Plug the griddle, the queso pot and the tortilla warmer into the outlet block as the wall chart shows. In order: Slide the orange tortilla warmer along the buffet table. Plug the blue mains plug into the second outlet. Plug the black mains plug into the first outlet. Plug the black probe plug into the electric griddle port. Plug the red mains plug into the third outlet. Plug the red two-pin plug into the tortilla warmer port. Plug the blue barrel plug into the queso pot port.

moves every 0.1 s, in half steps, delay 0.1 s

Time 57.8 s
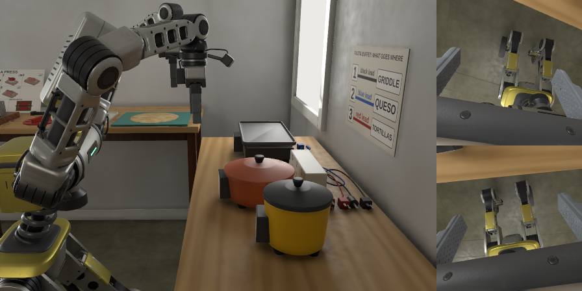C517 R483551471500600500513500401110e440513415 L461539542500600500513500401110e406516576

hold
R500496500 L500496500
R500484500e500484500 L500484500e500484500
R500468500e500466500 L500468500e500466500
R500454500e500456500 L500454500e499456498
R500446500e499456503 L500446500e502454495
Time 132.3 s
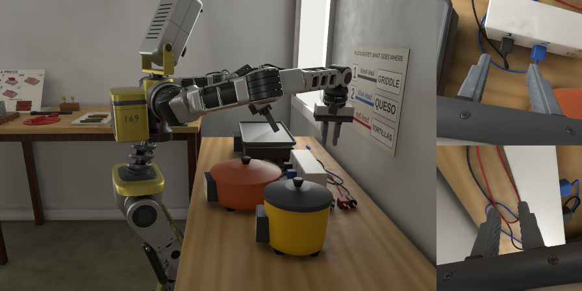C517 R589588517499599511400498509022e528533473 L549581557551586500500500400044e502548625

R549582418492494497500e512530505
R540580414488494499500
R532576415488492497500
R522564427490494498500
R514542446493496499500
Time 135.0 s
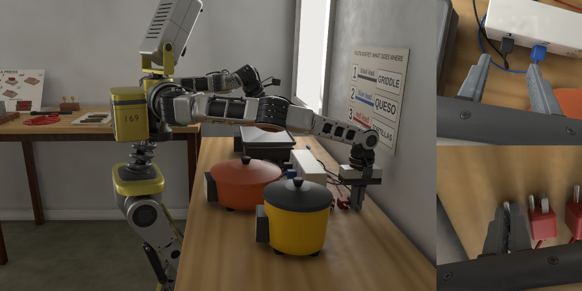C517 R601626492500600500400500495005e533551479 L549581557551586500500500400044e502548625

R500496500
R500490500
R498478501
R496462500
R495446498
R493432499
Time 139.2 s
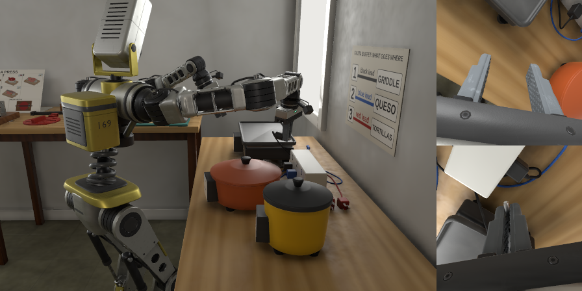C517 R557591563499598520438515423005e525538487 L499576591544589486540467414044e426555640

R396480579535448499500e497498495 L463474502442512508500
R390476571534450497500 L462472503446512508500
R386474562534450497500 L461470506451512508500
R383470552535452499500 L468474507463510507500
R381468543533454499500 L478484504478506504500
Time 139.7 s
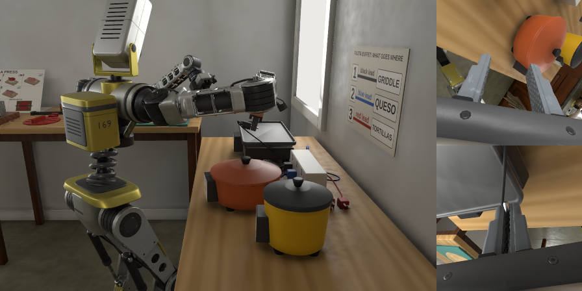C517 R525584583484586548483546413005e524540485 L488567593534571439535430438044e414570646

R380468532533458499500 L489492501490502503500
R386470522530462501500e498502496
R417476512522472500500e497496495
R448484507513482500500 L500502500500500500500
R475494503507490501500
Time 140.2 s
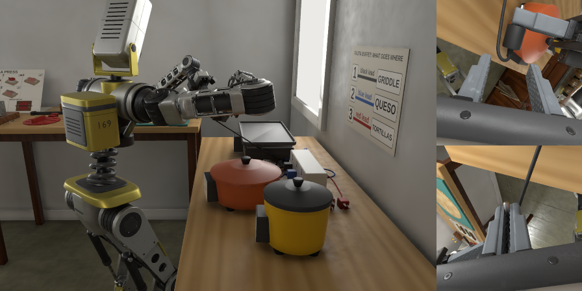C517 R500578588468574559508565424005e524540484 L487566593533569435535427441044e413571646

hold
hold
hold
hold
hold
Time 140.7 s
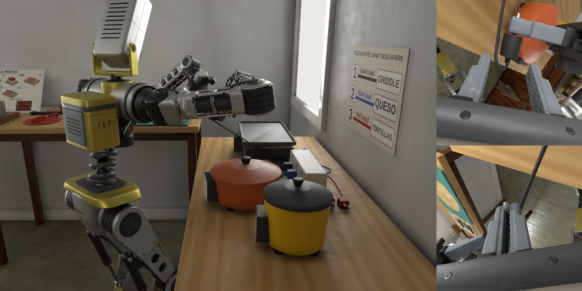C517 R499577589467573560509565425005e524540484 L487566593533569435535427441044e413571647

hold
hold
L502506495
L506512486
L510524475
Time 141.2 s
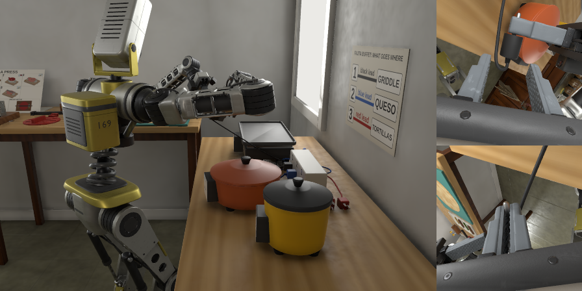C517 R499578589467573560509565425005e524540484 L488568591533569435535427441044e414572646

L514532469
L516532468
L515528471
L510520480
L505514488
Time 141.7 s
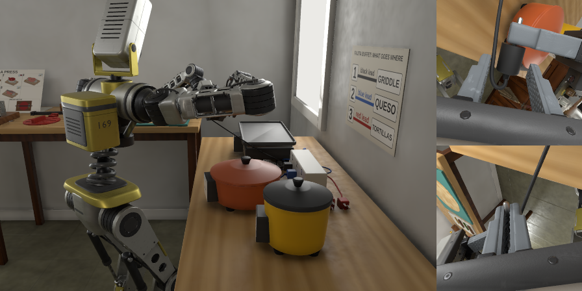C517 R499578589467573560509565425005e524540484 L491575584533569435535427441044e417575643

L502506495
hold
hold
L500500500
L500500500500500500460
L500500500500500500460
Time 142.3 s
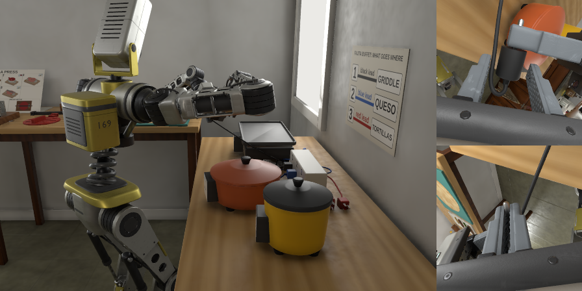C517 R499578589467573560509565425005e524540484 L491576583533569435535427441043e417576642

L500498500500500500470
hold
R497500499
hold
hold
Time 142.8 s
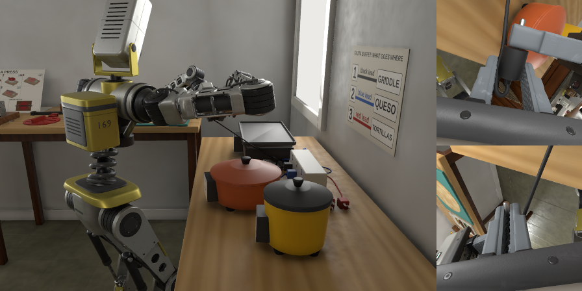C517 R499577589467573560509566425005e524540484 L491576583532569435535428440029e417576642

hold
hold
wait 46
R498502501498500501518
hold
hold
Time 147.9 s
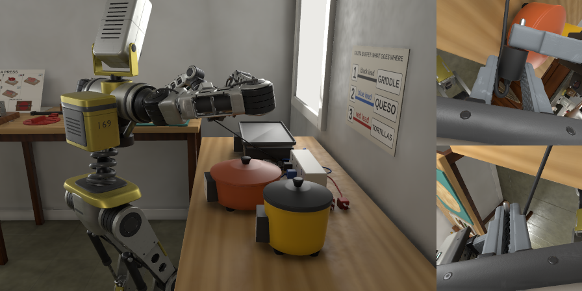C517 R499577589468573560509565425022e524540484 L491576583532569435534428440029e417576642

hold
R494500496
R496492491
R501482484
R514472478499496498500 L505506511506500499500
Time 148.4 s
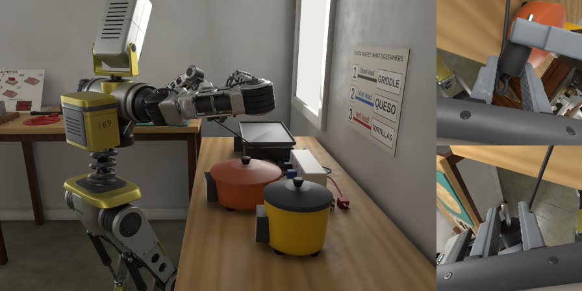C517 R500577588468573560508565424023e524540483 L491575582532568434534427440028e417576642

R530464474497494495500 L507514523514502497500
R554480496492492484500 L508528549530506497500
R578506527485488474500 L505542578546510498500
R598532550478484464500 L502544599555514498500
R593552568475480459500e518464611 L507524597554518492500
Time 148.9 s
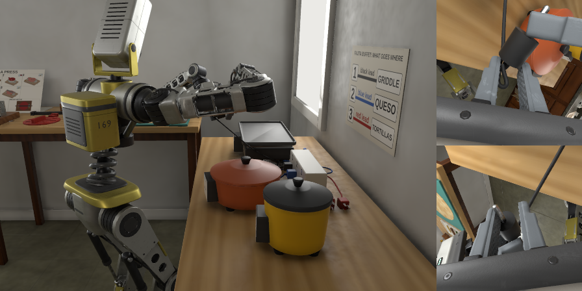C517 R512576591477582552522557420023e526536493 L494580592532580449525441423007e418569644

R589562579474478451500 L507514601556522495500
R590558581471476445500 L503504607555522498500
R584548577473476444500 L500496609554520501500
R575534572476478445500 L496488606550518502500
R558520556481482456500e477486594 L494486583537512502500
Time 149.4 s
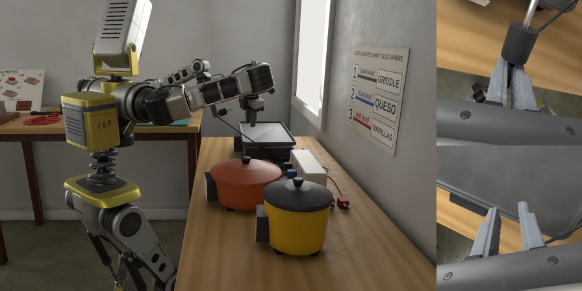C517 R532589609506595530554523419023e527531520 L495582616528594483507480402007e417559647

R539508539487486469500 L494488556523508502500
R521500521494492483500 L498494528512504501500
hold
L500500500
hold
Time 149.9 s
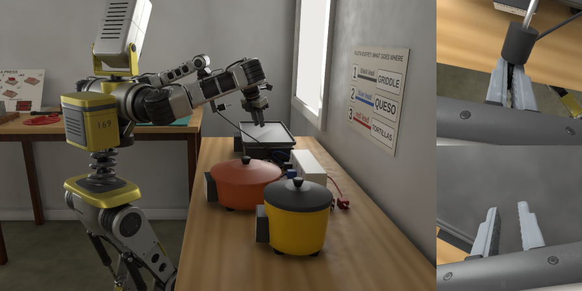C517 R541592618526594522565500424023e523529535 L494580630526597500501499400007e415554648

hold
R492492502504502503500
R480480501509504505500
R462456499520508513500
R444436498530512521500
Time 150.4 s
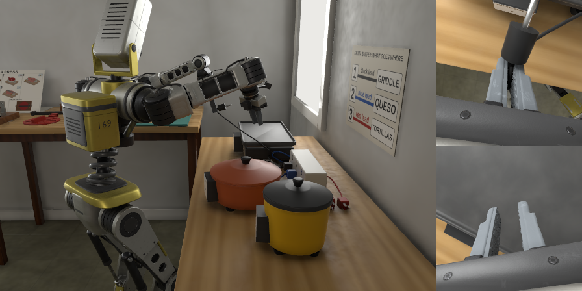C517 R537587618522593528562509422023e524528531 L494580630526597499501499400006e415554648

R435422498536516529500
R431420500539518534500
R432424502541516538500 L500500500503500501500
R436432505539514539500
R441452511534514539500e505510460
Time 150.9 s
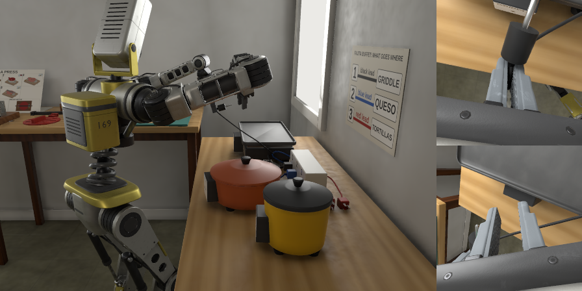C517 R519567618501581558540553425023e526527514 L494580629526597500501500400006e416554648

R444474518532512538500e506514471
R456492519524508531500
R472502516516504519500
R487506511507502510500
hold
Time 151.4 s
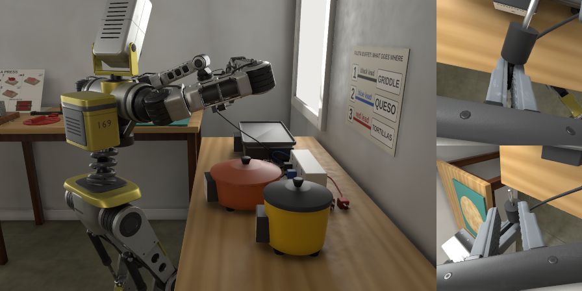C517 R509564622488568573520573435023e527530511 L494580630526597500501500400006e415553648

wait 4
R500502500
hold
hold
hold
R501506506503500501500
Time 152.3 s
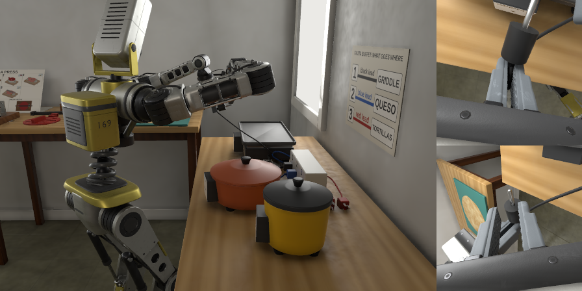C517 R509565622488568572520573435023e527531511 L494580630526597500501500400006e415553648

R499512512
R499522521501500502500
R498528528501500502500
R496530529
R495528527501500502500
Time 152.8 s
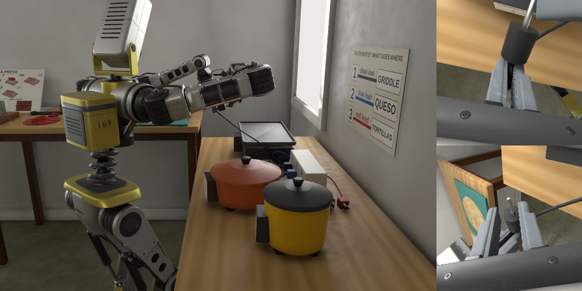C517 R509571628487567573519574436023e528533516 L494580630526597500501500400006e415553648

R496518520
R497510512
R500502504
hold
hold
R500500500
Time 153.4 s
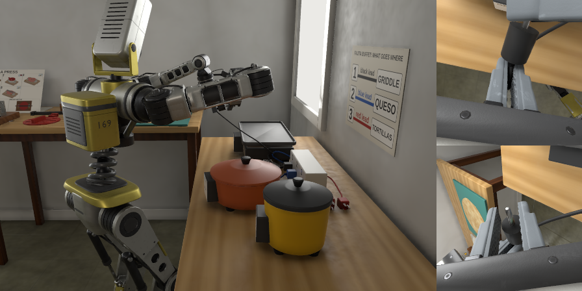C517 R508573631487566574519575436023e528534519 L494580630526597500501500400006e415553648

R500500500500500500477
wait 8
R498498501
hold
hold
L500500500500500500539
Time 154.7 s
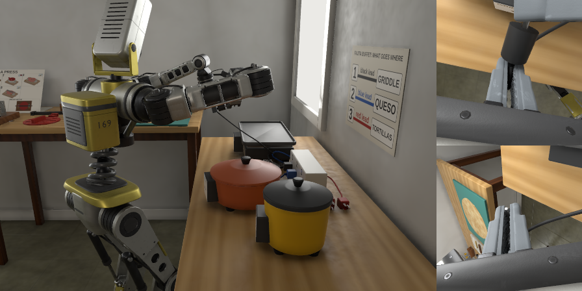C517 R508573631487566574519575436005e528534519 L494580630526597500501500400006e415553648

hold
hold
R500500500
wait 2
L502500499499502498500
L504498500499502494500
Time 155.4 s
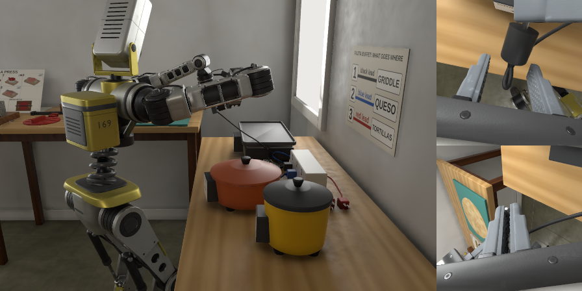C517 R508573631486566574519575436005e528534519 L494580630526597500501500400045e415554648

L510494502501504484500
L516492501501506475500
L520490499501508470500
L521488498502508468500e474514515
L520488499501506470500
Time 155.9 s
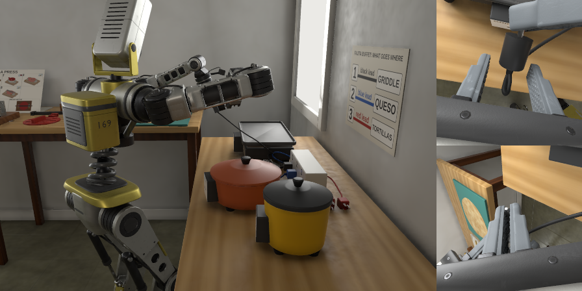C517 R508573631486566574519575436005e528534519 L497578630544590499495501400045e410557651

L513492500499504480500
L506496499499504489500
hold
hold
L501500502500500500460
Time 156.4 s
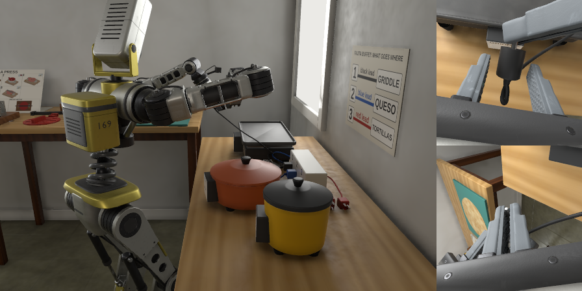C517 R508573631487566574519575436005e528534519 L500576629555583498492502400045e407559653

L501502502500500500460
L500500500500500500472
L500500500
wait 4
L503502501
hold
hold
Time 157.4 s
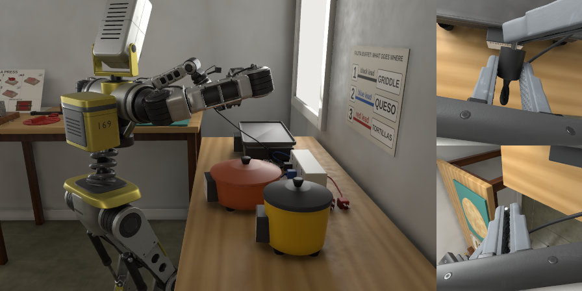C517 R508573631487566574519575436005e528534519 L500576629555583497492502400026e407559653

hold
R497500499500500500519
hold
L500500500
hold
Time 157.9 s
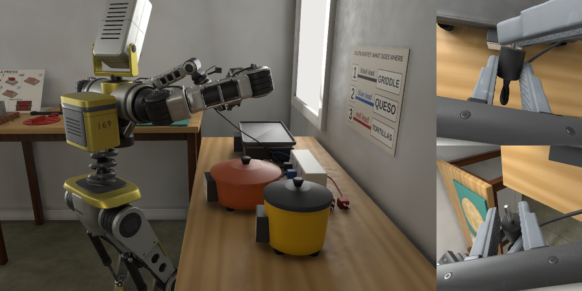C517 R508573630487566574519575436024e528534519 L500577630555583498492502400026e408559652

R502494495
R504486485
R510476475499500498500e499488476 L497502499500498504500
R522470467497500495500e499486470 L493506499501498511500
R547484477491498486500e498490483 L486510498500496522500
R577510503484496477500e498496519 L477514498499492534500
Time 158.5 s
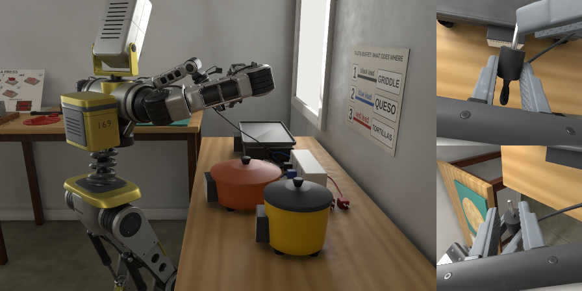C517 R512568625489568573521573435024e527532513 L499577629550586498493502400026e410558652

R599536525478494468500e496498555 L476512501500488536500
R612554534471492463500e491500578 L480508505500490527500
R617562530465490459500 L487504504499494516500
R620564522459486458500
R614564511456482459500 L498500501501500502500
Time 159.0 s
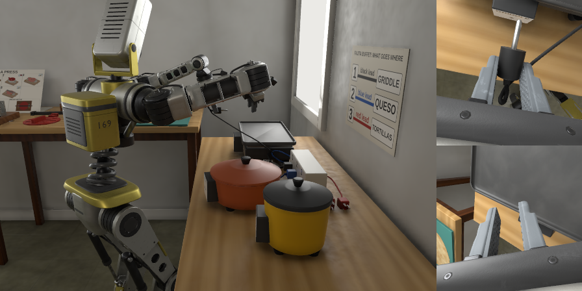C517 R540580631508584553546544423024e524533533 L494580630529596500501500400026e414553649

R602558499451480464500
R579544493456482470500
R551528491468488480500
R527516491481494489500
hold
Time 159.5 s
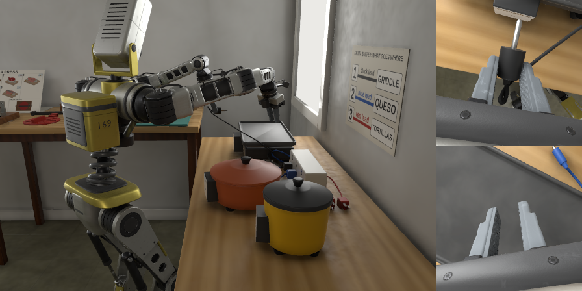C517 R561591631525594523564502423024e516539553 L494580630529596501501501400026e414553649

hold
hold
R501508502502500499476 L500510500
R502520504 L503522501
R504536503499498498500 L507540501
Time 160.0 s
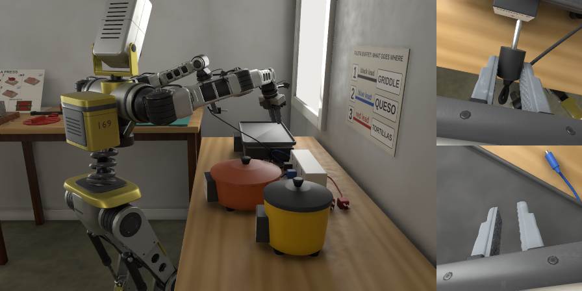C517 R561593630526594522564500423000e516540553 L494581630529596501501500400026e414555649

R503542505 L509554500
R502538504 L509566500
R501530502 L509570500500502500500
R502524499 L510572502
R500520500 L512572501
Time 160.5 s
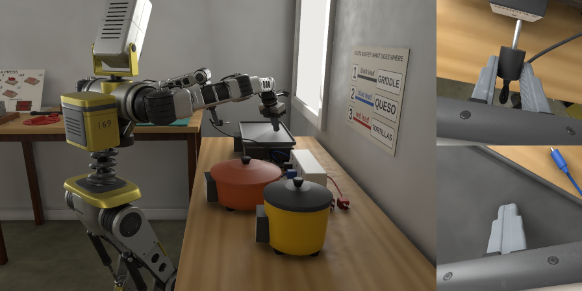C517 R562602631527594522565500424000e516544554 L497597630529596500500500400026e414564648

R499524498 L512572501
R499526498 L512566501500502500500
L510556502
L510542502
L507528501
